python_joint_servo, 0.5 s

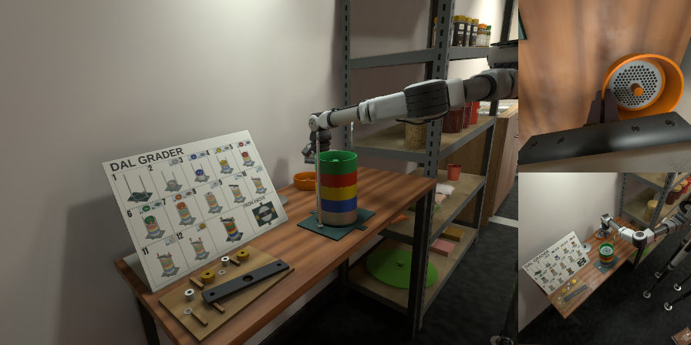R joints -69 88 102 90 -88 -78 62, 744 228 27, 0 0 -100, 99 12 0, 3. Torso joints 624. Base. Camera 245 1148 407, 63 -72 -30, -77 -63 -9
arm.servo_j([-1.197, 1.538, 1.777, 1.564, -1.534, -1.368, 1.079])
arm.gripper.move(0.003)
torso.move(0.624)
base.move(0.000, 0.000, 0.000)

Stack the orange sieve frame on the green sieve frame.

arm.servo_j([-1.220, 1.616, 1.690, 1.594, -1.609, -1.455, 1.083])
arm.gripper.move(0.000)
